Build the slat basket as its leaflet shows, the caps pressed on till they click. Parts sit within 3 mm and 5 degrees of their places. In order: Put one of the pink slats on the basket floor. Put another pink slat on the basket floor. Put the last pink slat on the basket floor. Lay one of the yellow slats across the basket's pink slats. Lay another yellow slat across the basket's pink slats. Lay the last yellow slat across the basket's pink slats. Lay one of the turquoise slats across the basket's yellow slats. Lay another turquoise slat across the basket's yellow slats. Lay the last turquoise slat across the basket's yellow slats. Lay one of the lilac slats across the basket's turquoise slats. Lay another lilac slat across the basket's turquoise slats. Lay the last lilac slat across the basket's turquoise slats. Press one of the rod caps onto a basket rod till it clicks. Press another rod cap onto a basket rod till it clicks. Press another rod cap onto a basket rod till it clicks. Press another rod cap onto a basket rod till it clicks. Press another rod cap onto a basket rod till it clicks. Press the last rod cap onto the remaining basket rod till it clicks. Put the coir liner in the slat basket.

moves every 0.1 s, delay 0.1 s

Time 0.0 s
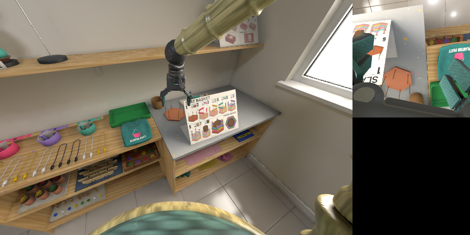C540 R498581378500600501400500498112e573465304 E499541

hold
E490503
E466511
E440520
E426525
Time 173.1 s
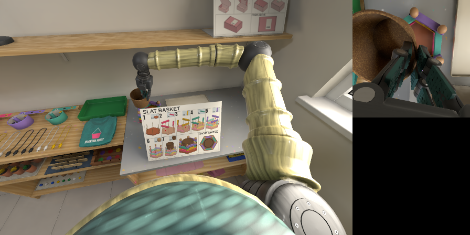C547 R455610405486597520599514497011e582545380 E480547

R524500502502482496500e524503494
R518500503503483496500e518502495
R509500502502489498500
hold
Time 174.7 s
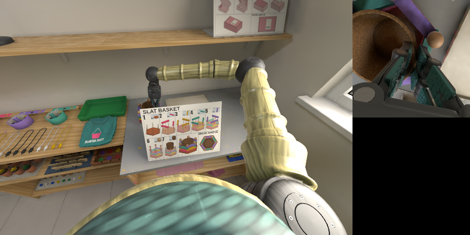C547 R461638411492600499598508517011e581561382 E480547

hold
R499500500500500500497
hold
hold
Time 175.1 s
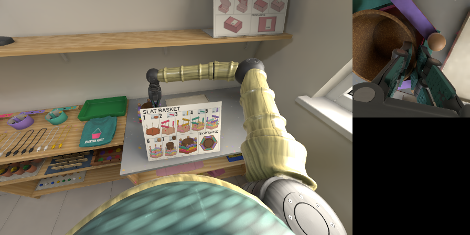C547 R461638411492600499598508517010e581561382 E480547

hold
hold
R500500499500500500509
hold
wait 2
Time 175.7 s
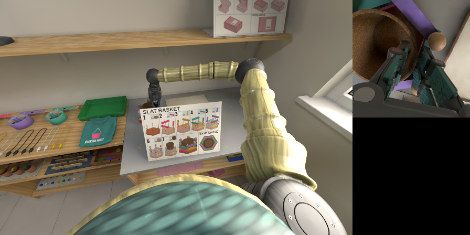C547 R461638410492600499598508517019e581561382 E480547

R500493500
R501481500
R504468499e505486497
R510460496500500499500e510483495
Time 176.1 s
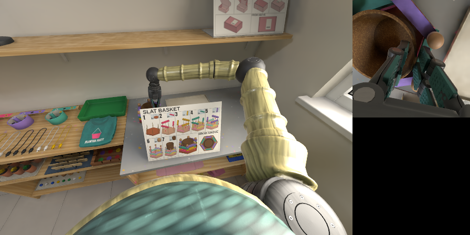C547 R462633410492600499598508517019e583558381 E480547

R521463490500500498540e519484492
R533473483500500498540e530487488
R540482479500500497540e539491485
R543485478500500497540e538493484
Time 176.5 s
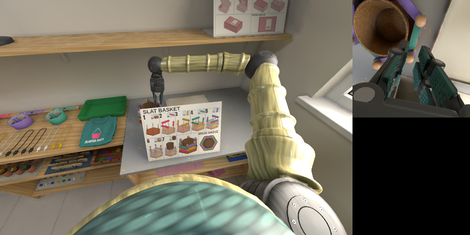C547 R472619406494600499598506517019e595552377 E480547

R541486478500500497540e537494483
R540487478500500497540e536495482
R535489481500500497540e530497484
R526492486499500497520
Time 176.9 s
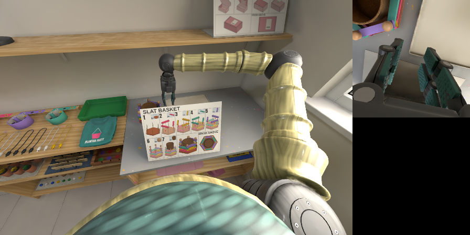C547 R490613397497600501599502517060e610550369 E480547

R515495491
R506498496
R501500499500500499500
hold
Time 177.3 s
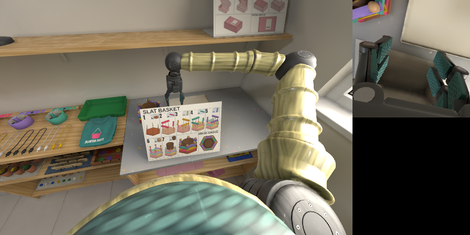C547 R496612393499600500599501517071e614549367 E480547

hold
hold
hold
hold
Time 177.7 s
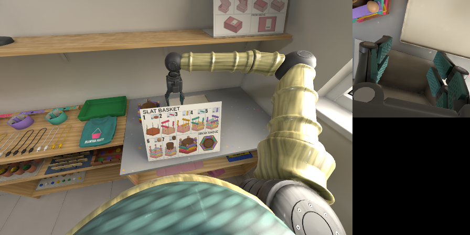C547 R496612393500600500599500517071e613549367 E480547

hold
hold
hold
hold
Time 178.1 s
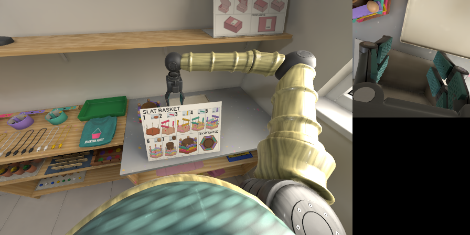C547 R496612393500600500599500517071e613549367 E480547

hold
hold
hold
hold
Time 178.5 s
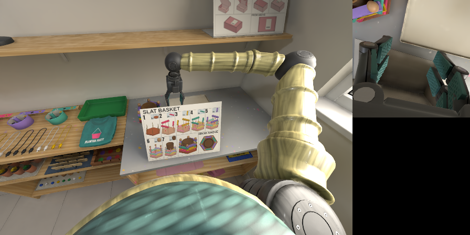C547 R496612393500600500599500517071e613549367 E480547

done
